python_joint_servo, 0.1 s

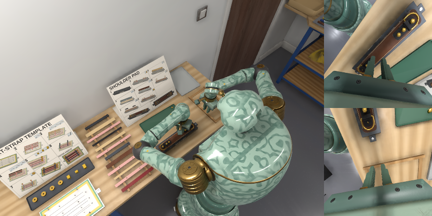R joints 73 50 -85 126 -144 107 132, 362 -191 101, 0 1 -100, 100 -1 0, 18. L joints 67 17 -83 109 104 -120 -112, 364 21 79, 0 0 -100, 87 49 0, 18. Torso joints 352. Base. Camera -77 474 1277, 44 -32 -84, -62 -78 -3
right.servo_j([1.272, 0.879, -1.479, 2.206, -2.506, 1.865, 2.310])
right.gripper.move(0.018)
left.servo_j([1.168, 0.304, -1.441, 1.904, 1.808, -2.090, -1.952])
left.gripper.move(0.018)
torso.move(0.352)
base.move(0.000, 0.000, 0.000)

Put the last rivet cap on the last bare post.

left.servo_j([1.170, 0.461, -1.415, 2.020, 1.840, -2.090, -1.993])
